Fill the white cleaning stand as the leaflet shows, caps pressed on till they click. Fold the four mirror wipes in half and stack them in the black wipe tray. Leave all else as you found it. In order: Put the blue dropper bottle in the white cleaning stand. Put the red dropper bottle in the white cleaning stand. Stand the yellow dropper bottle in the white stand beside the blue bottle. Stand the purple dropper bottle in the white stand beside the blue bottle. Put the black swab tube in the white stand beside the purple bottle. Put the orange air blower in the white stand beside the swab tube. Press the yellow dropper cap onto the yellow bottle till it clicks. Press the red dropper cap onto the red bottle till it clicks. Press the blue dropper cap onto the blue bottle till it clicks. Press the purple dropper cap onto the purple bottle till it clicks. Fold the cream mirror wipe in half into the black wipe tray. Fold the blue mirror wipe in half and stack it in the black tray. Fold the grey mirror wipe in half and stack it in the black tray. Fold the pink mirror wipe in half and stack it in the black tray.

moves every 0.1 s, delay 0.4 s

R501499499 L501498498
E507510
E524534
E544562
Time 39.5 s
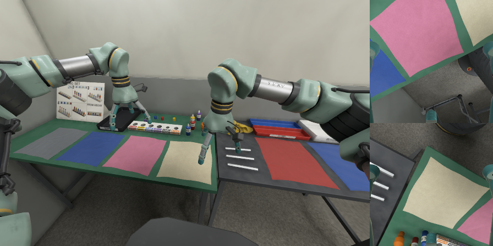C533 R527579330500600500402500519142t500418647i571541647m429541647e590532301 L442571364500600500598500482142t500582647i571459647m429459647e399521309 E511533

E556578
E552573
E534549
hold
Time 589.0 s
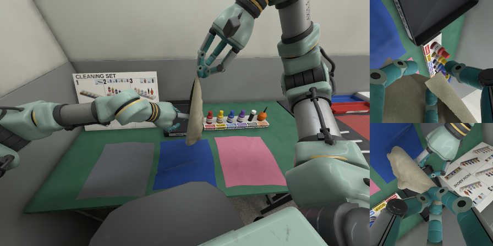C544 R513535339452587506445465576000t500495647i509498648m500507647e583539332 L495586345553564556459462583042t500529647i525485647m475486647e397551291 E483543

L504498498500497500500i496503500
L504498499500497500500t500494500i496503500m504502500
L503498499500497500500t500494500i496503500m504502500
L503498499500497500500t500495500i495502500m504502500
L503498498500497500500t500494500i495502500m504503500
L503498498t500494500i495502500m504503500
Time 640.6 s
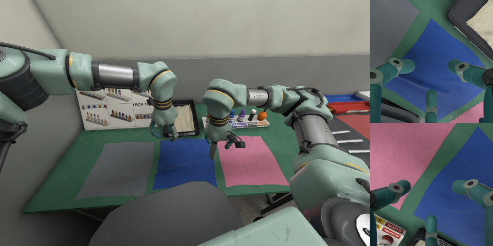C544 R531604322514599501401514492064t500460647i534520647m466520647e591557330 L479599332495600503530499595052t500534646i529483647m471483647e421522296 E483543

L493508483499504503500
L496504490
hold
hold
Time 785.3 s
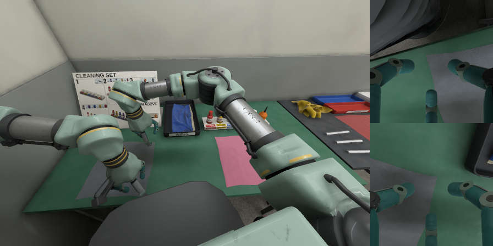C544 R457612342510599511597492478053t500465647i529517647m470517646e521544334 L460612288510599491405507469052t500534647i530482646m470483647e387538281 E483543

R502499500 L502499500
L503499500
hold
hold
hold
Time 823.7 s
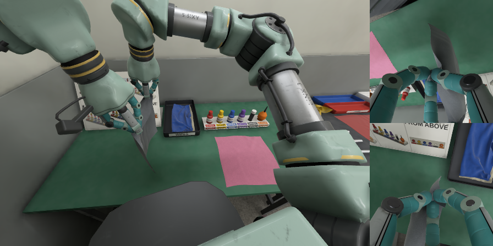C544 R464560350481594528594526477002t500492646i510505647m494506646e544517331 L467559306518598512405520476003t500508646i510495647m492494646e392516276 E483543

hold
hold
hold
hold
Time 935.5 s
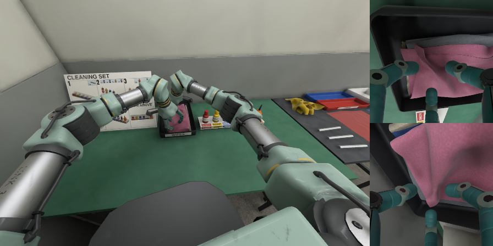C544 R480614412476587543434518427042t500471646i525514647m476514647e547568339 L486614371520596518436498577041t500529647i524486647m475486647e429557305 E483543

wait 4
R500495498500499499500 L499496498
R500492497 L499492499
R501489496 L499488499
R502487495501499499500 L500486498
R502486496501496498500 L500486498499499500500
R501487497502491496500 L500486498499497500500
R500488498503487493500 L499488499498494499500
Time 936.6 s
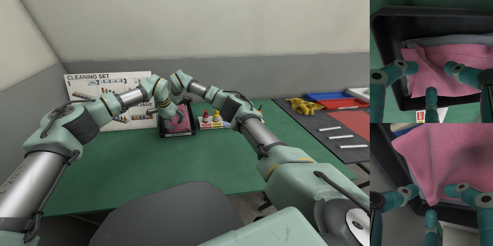C544 R480613411476587543435519426040t500472647i525514647m476514647e548567339 L485613371520596519436498577041t500528647i524486647m475486647e429556305 E483543

R500489498504485492500 L499489498498492499500
R500489498505484491500 L499490498498491499500
R500491498505484491500 L499490498498491499500
R500492499504484491500 L499492498498491499500
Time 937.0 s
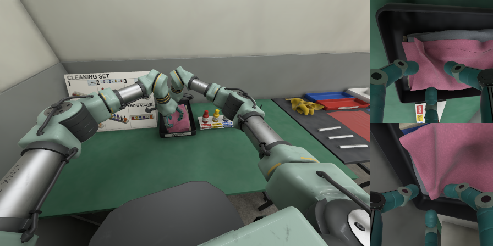C544 R481609411476587543441522422040t500472647i525514647m476514647e549564340 L486609371519596518434499576041t500528647i524486647m475486647e429553306 E483543

R500493499504484491500 L498493498497491499500
R500494499504483491500 L498494497497491499500
R500495498505483491500 L498495497497490499500
R500495499504483492500 L499496498498490499500
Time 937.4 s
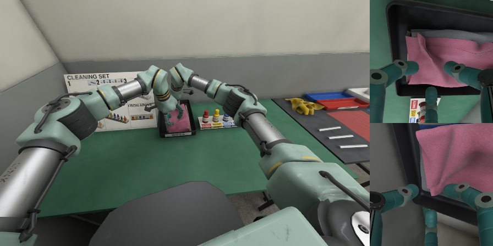C544 R481606411477587543460532414040t500472647i525514647m476514647e549561340 L485606371519597517427502568041t500528647i524486647m475486647e430551306 E483543

R500496499504483492500 L500497498498490499500
R500497499504484492500 L500497498498490499500
R500498498504484491500 L500498498498490499500
R500497498505483491500 L499498498498490499500
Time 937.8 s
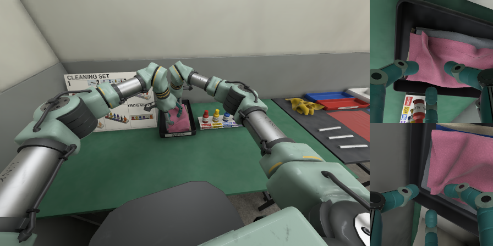C544 R481604411478588543482540410040t500472647i525514647m476514647e549558340 L485604371518597516419505559041t500528647i524486647m475486647e430550306 E483543

R500497499505483491500 L499498498498490498500
R501498499504483492500 L500498498497490498500
R501498499504484492500 L500498498497490499500
R501498499504484492500 L500499497498490499500
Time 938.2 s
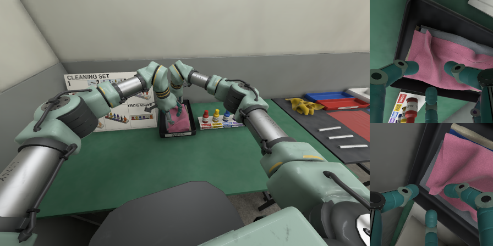C544 R481604411478588543505545411040t500472647i525514647m476514647e548557340 L485604371517597516413508548041t500528647i524486647m475486647e431550306 E483543

R501498499504483491500 L499498497498489499500
R500498499504483491500 L499499498498489499500
R500498499504483492500 L499498498498490499500
R500498499504485493500 L500499498498491499500
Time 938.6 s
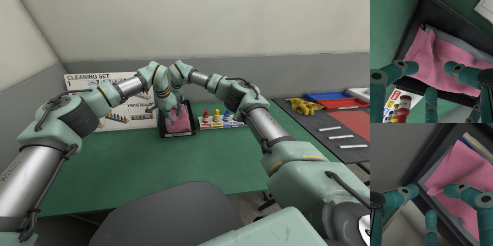C544 R482604411479588543528548417040t500472647i525514647m476514647e549555340 L485603370517597515408511537041t500528647i524486647m475486647e432550306 E483543

R501498499503487494500 L499498498498492499500
R500498498503490495500 L500499498499494499500
R500499498502493496500 L499498498499496499500
R500499498
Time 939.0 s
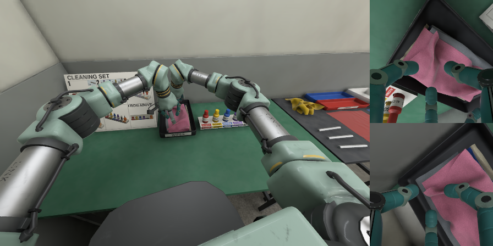C544 R482604412479588543549548427040t500472647i525514647m476514647e549554340 L485603370516598514404513524041t500528647i524486647m475486647e432550306 E483543

L499498498500499500500
hold
hold
hold
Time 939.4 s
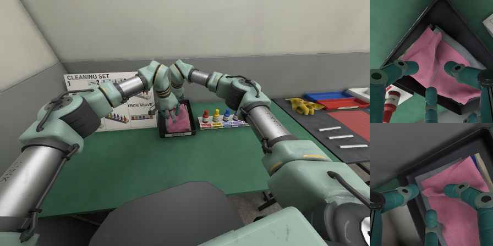C544 R482604412479588543560547435040t500472647i525514647m476514647e549554340 L485603370516598514402514517041t500528647i524486647m475486647e432550306 E483543

R500499499t500505500i495497500m505497500 L499500499500497500500t500495500i495503500m505503500
R500500500500499499500 L500501498499495499500
R500502501501498499500t500505500i495497500 L501503498498491498500t500495500i495503500m505503500
R500503501501497498500t500505500i495497500m505497500 L501503497498488498500t500495500i495503500m505503500
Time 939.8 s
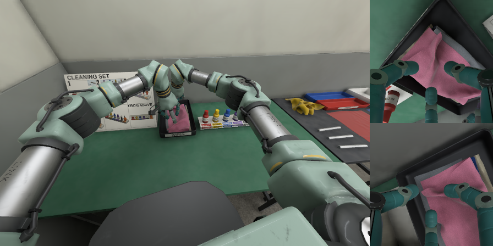C544 R482604412479588543560546435040t500472647i525514647m476514647e549554340 L485603370516598514402514517041t500528647i524486647m475486647e432550306 E483543

R500504502501497498500t500505500i495497500m505497500 L501504498498485498500t500495500i495503500m505503500
R500504502501496497500t500505500i495497500m505497500 L502505497497483498500t500495500i495503500m505503500
R500505502502496497500t500505500i495497500m505497500 L502506498497482498500t500495500i495503500m505503500
R500505503502496497500t500505500i495497500m505497500 L502506497497482497500t500495500i495503500m505503500
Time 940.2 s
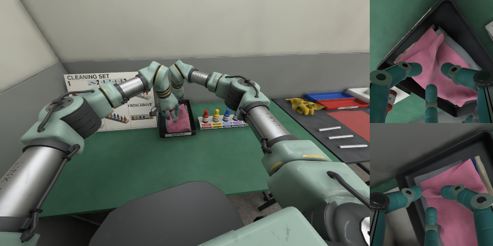C544 R482605413479588543562546437028t500478647i519511647m481511647e548554340 L485604370516598514401516507028t500522647i519489647m481489647e432551306 E483543

R500505503502496498500t500505500i495497500m505497500 L502506497497483497500t500495500i495503500m505503500
R500505503501496498500t500505500i494497499m505497499 L501506497497483497500t500495500i495503500m505503500
R501505503501497498500t500505500i494497499m505497499 L501505498497482498500t500495500i495503499m505503499
R501504503501497497500t500505500i495497500m505497500 L502505498497482498500t500495500i494503499m506503499
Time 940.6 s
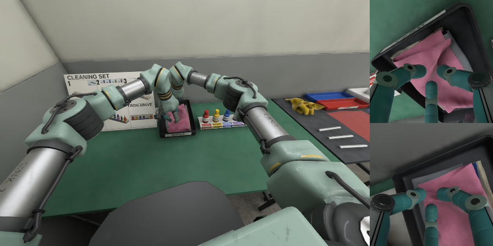C544 R483607414480588544567545440015t500485647i513508647m487507647e547555340 L486607370516598514403518485015t500516647i513492647m487492647e433553306 E483543

R500504502501497498500t500505500i496497500m504498500 L502505497498484498500t500495500i495503500m505503500
R500503501501497498500t500505500i496498500m504498500 L502504497498487498500t500495500i496502500m504502500
R500503500501497499500t500505498i494496497m506497497 L501502498499490498500t500495498i494504497m506503497
R500501500501498499500t500505497i493496496m507496496 L500501498499493499500t500494497i493504496m507504496
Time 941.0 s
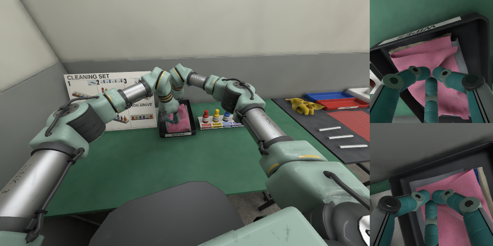C544 R483609416480588544570544444002t500491647i507504647m492504647e545556340 L487609369516598513409520464002t500510647i507496647m492496647e433556306 E483543

Rt500505497i493495496m507496496 Lm507504496
L499500498500498500500i493504496
L500499498
Ri493496496
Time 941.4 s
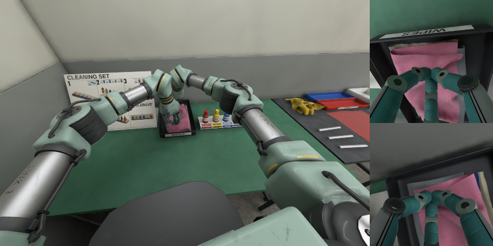C544 R483611417480588544573543447000t500492647i506504648m493504647e544557340 L488611369516598514415521451000t500507647i506496648m494496648e433558306 E483543

hold
hold
R500500498 L499500498
R500502498 L499502498
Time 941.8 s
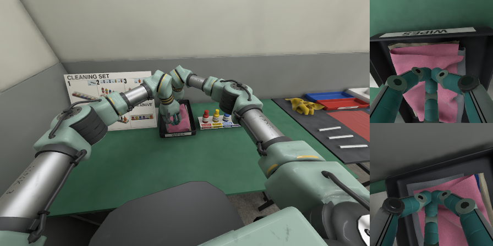C544 R483611417480588544573543447000t500492647i506503648m493503647e544557340 L488611369516598514416521450000t500507647i506496648m494496648e433558306 E483543

R500504498 L499504498i494504496
R500506498 L499506499
R500507499 L499508498m506504496
R500508499m506496497 L500509498
R499509499i494496497 L500509498
R499510498 L499509498
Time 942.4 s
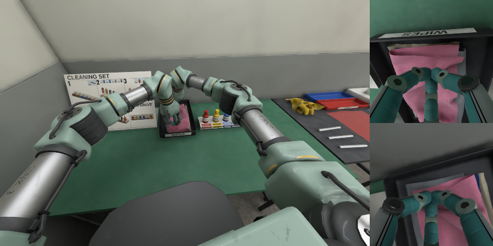C544 R483612417480588544573543447000t500492647i506503648m493503647e544558340 L488612369516598514416521450000t500507647i506496648m494496648e433559306 E483543

R500510498t500509496i489493493m511494493 L499510498
R500509498t500518489i477486482m523487483 L499510498
R500507499t500527482i467481470m533482471 L500509498t500491495i489507493m511507493
R500506498t500527481i467481469m533482470 L500507498t500482489i477513483m523513483
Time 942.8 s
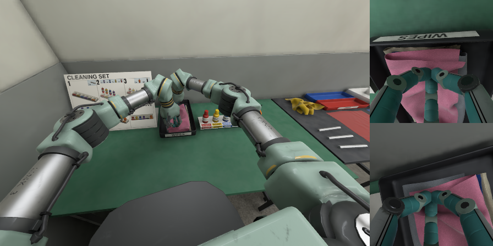C544 R483616417480588544573543447000t500492647i506503648m493503648e543560340 L488616369516598514416521450000t500507647i506496647m494496647e433561306 E483543

R500505498t500526482i468481470m532482471 L500505498t500473482i468519471m532519471
R500503498 Lt500473481i467519470m533519470
R500501498 L499501499t500474482
hold
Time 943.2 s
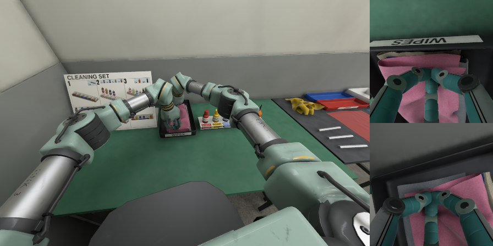C544 R483619418480588544573543447000t500494646i505503647m495503647e543562340 L488620369516598514416521450000t500507647i506497647m494497647e433564306 E483543

hold
hold
hold
hold
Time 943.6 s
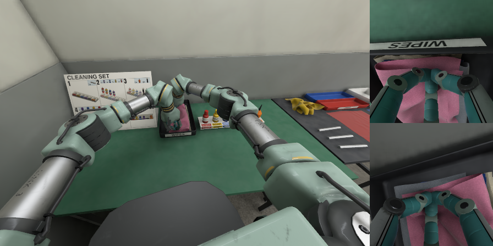C544 R483621418480588544573543447000t500494646i505503647m495503647e543563340 L488621369516598514416521450000t500506646i505497647m495497647e433564306 E483543

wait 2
L500499498
R500498499 L500499497
R499498500 L500499496e502506500
R499498501 L499499495
R499499502 L499499495
R499498502 L499498494
R499499502 L499499494
R498498502 L500499494
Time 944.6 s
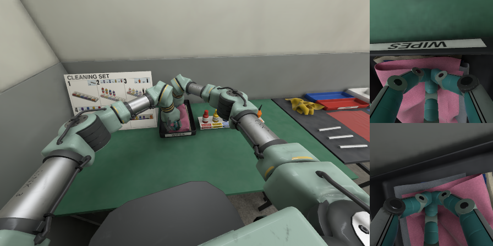C544 R483621418481588544573543447000t500494646i505503647m495503647e542563340 L488621368516598514416521450000t500506646i505497647m495497647e433565306 E483543

R498499503 L500499495
R498498502 L500499495
R499499502 L499499495
R500498501 L499499495
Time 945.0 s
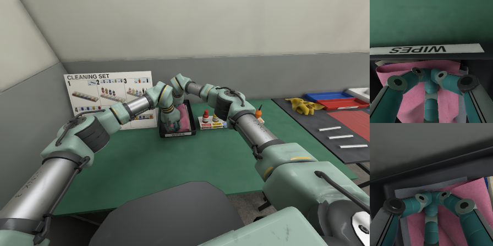C544 R483621420480588544573543447000t500494646i505503647m495503647e539563339 L488621367516598514416521450000t500506646i505497647m495497647e432566305 E483543

R499499500 L500499496
R500499499 L500499497
hold
hold
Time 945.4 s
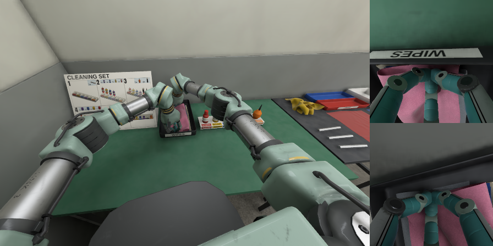C544 R482621421480588544573543447000t500494646i505503647m495503647e536563339 L488621366516598514416521450000t500506646i505497647m495497647e431566305 E483543

R500498498
hold
hold
hold
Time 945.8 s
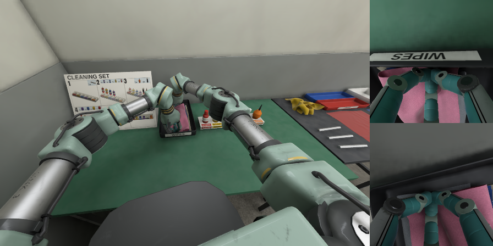C544 R482621422480588544573543447000t500494646i505503647m495503647e535563339 L488621365516598514416521450000t500506646i505497647m495497647e430566305 E483543

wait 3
R501495497 L500495499
R501492497 L500492499
R501486496 L500486499
R501482495 L499482499
R502479494 L499479498500501500500
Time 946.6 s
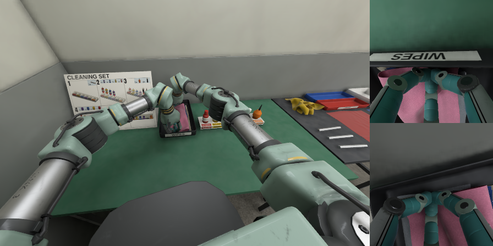C544 R482621422480588544573543447000t500494646i505503647m495503647e535563339 L488621365516598514416521450000t500506646i505497647m495497647e430566305 E483543

R503478494 L499478498
R504477493 L498477497500501500500
R505477493500500501500t500524484i470483473m529483474 L498477496500502500500
R506477492t500517489i477487482m522488483 L497478494500502501500
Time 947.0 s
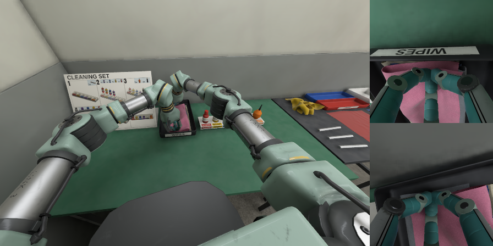C544 R482617421481588544573543447000t500494646i505503647m495503647e537560339 L488617365516598514416521450000t500506646i505497647m495497647e430562305 E483543

R508478492499499501500t500510493i485492489m515493490 L496478493500502501500t500480486i474516478m526515478
R510479491499499501500t500504497i493497496m506497496 L495479491499502501500t500486491i481512486m518511486
R511479491t500502498i496498497m504498497 L494479491t500493496i489507493m510507493
R512480490499500501500 L493480489500502501500t500498498i496502497m504503497
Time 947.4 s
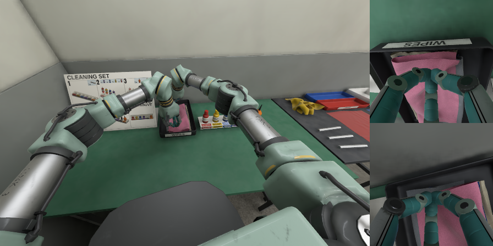C544 R483609420480587544573543447000t500494646i505503647m495503647e543556340 L487609365516598513415521452000t500506646i505497647m495497647e429557306 E483543

R513480489499500501500t500503498m504498497 L493479488500502501500m504503497
R515480489499500502500 L492480486500503501500m504503497
R515481488 L492481486
R515483489 L492483486500502500500
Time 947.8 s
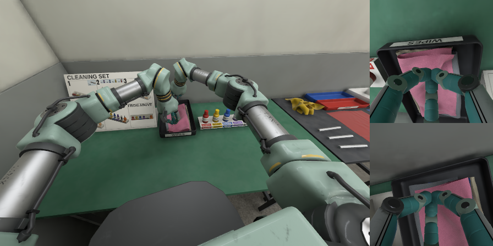C544 R487602417479588543573544447000t500492646i506504647m493504647e549552340 L486602362515598512414519453000t500507647i506497647m494497647e427552305 E483543

R513485490 L492486487
R511489492499499500500e511501498 L493489489500501500500
R507492494 L495492492
R504495496 L497495496499501500500
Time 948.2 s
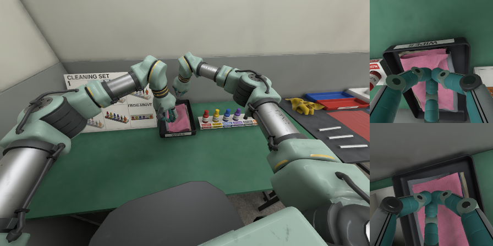C544 R492596414477588543572545447000t500492646i506504647m493504646e558548340 L483596358515598512412519456000t500508646i506497647m493497647e422548304 E483543

R501497497500500500500 L499497497
R500498498
hold
hold
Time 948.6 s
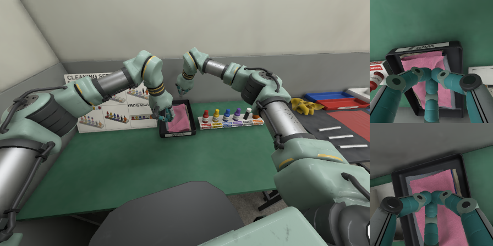C544 R496592412476588542572545447000t500492646i506504647m493504646e562548340 L481592355515598512412519457000t500508646i506497647m493497647e420547303 E483543

R501495495t500502499i496498498m504498498 L498497497t500497499i496502498m503503498
R503492492499501500500t500484505i512507504m488507505 L497495495501501501500t500515505i512493505m488494505
R505487488498501500500t500455508i544525507m457525508 L494493492501502501500t500547507i543475507m456476507
R507483484498501500500t500431501i558533503m438536501 L493491489500504501500t500566502i558466503m442467503
R509479481497502500500t500448497i553531495m447531495 L491490487500504501500t500556495i553469495m448469495
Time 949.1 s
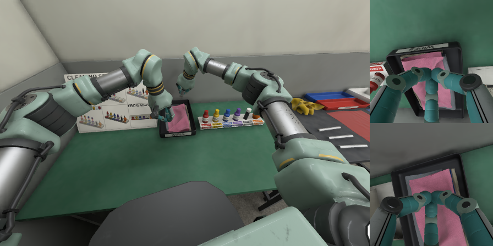C544 R496592412476588542572545447000t500492646i506504647m493504646e562548340 L481592354515598511411518457000t500508646i506497647m493497647e420546303 E483543

R511478479497502500500t500466492m470518491 L490488486500504501500t500533492
R512478478496502500500i514508494m489507495 L489488486500504502500
R513479478496502500500 L489488486500505502500t500504498
R513480478496502500500t500498499i501500499m499500499 L489489485500505502500i501499499
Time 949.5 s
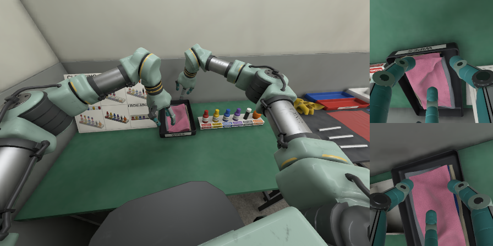C544 R498588408477588540571544445106t500437653i551529654m447530654e567544339 L479590352514598511410517460104t500562653i551471654m448472654e417544301 E483543

R514482479497502500500t500501500 L489490486500505501500i500500499m500499499
R515484479497502500500t500502500m501499499 L488490486500505501500t500499500
R515487479496502500500 L488491486500505501500
R515489479496502500500 L488491486499504502500
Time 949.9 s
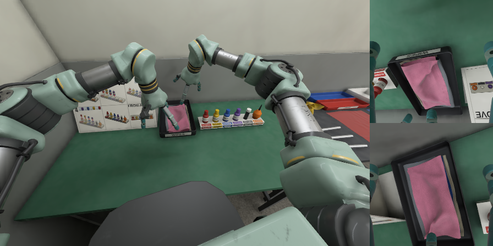C544 R503581401478590537570541442142t500416646i572541647m428542647e573540337 L476586348512599511408515465142t500583646i572459647m428460647e413541299 E483543

R516491479496502500500 L488492486499505502500
R517492479496503499500 L488492487499505502500
R518493479496504499500 L487492487500505501500
R518494479495505499500 L487492487500505501500
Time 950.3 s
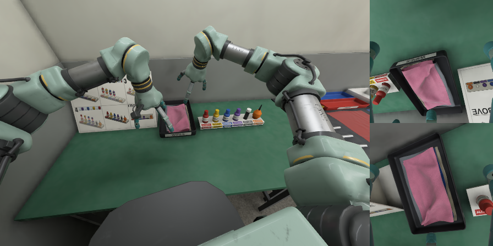C544 R508576394478592534568539438142t500418646i571541647m430540646e579537335 L472583343512599510405514471142t500582646i571459647m429459647e408539297 E483543

R519495480495505499500 L486492487499505501500
R520494480495505498500 L486492487499505502500
R521495480496504498500 L486493487499504502500
R522495480496504499500 L486493487499504502500
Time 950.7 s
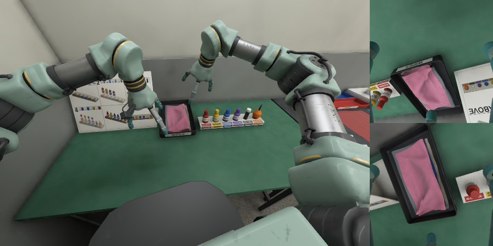C544 R515574387480593531566536434142t500418646i571541647m429541646e585535332 L468581339510599509404512476142t500582646i571459647m429459647e404536294 E483543

R523495480496505499500 L486494487499505501500
R523495480495505499500 L485494487499505501500
R523496481495505498500 L485494488499505501500
R524496481495505499500 L485494488500505502500
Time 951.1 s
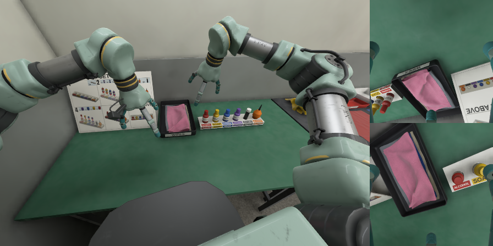C544 R522573380483595526562531428142t500418646i571541647m429541646e592533329 L463579335509599507402510482142t500582646i571459647m429459647e400534291 E483543

R524497481496504499500 L486494488500505502500
R525497481496504499500 L486495488499505502500
R524497480496504498500 L486495488499505502500
R523497480496505498500 L486496489499505501500
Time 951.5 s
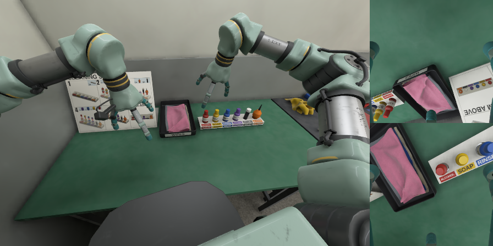C544 R531571374486597522558526423142t500418646i571541647m429541646e598533325 L458577330508600506401508488142t500582646i571459647m429459647e396532288 E483543

R523498480495505498500 L486496489499505501500
R523498480495505499500 L486496489499504501500
R522498481496505499500 L486496489499504502500
R522498480496506498500 L487497489500504502500
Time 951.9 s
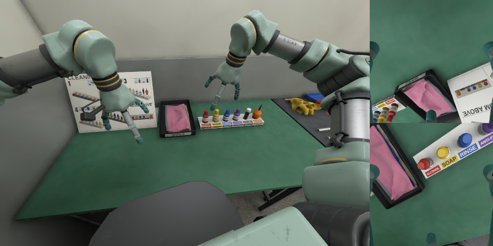C544 R540571367488598518554522419142t500418646i571541647m429541646e605533321 L453575327505600504400506494142t500582646i571459647m429459647e392530285 E483543

R522498480496506498500 L488498489500505501500
R522499480496506498500 L487498489499504501500
R522500481496507498500 L487498490499504501500
R522499481496507498500 L487497490499504501500
